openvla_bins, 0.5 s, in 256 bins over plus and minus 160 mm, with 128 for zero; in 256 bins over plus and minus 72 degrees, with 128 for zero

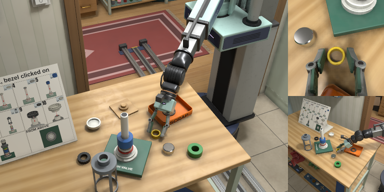R 47 136 1357, -31 95 -7, -91 -28 30, 44. Camera 1021, 1 -75 -66

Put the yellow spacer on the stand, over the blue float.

128 115 116 128 128 128 72
